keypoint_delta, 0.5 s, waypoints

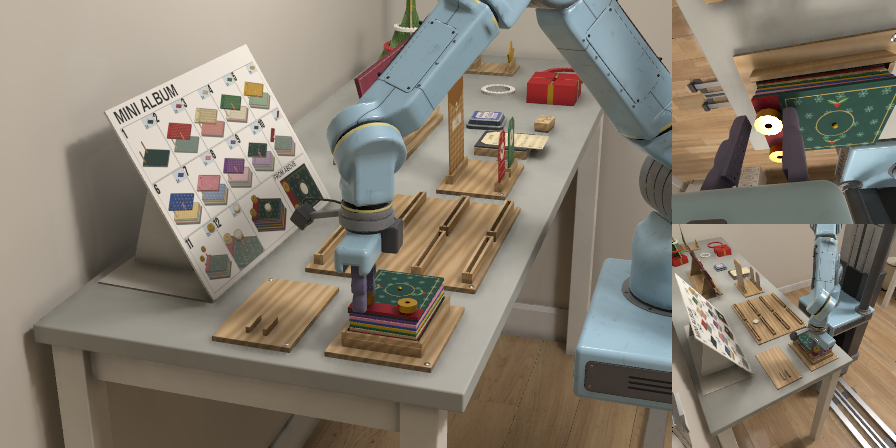R 28 613 1286, 0 100 0, 27 0 96, 33. Camera 683, -1 38 93, 100 2 0

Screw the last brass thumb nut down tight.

R506500494486499527516499474
